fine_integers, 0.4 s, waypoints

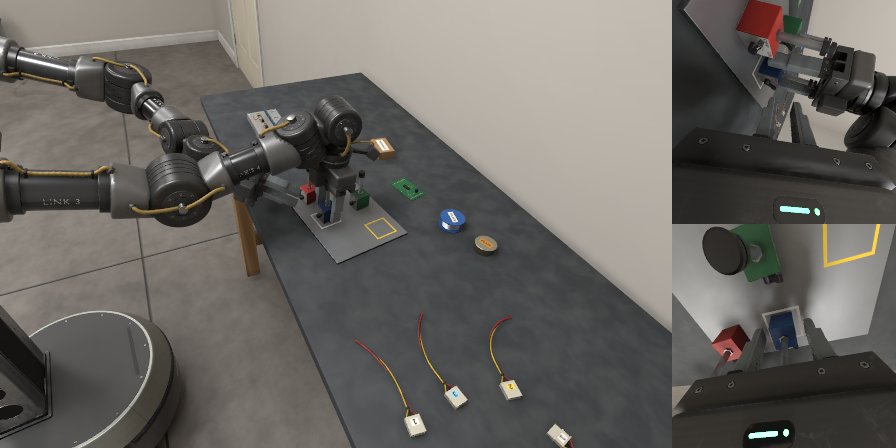R 716 -306 35, -7 0 -100, 4 -100 0, 54. L 647 -277 70, 70 -66 -27, 20 -19 96, 20. Camera 389 -892 605, 38 63 -68, 87 -48 4
71563,-30624,3452,-31356,-580,1157,5363,64735,-27683,7015,17323,7484,5611,1963

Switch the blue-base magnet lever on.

71572,-30441,5742,-31279,-719,1243,5363,63295,-26428,8209,17326,7484,5614,1963
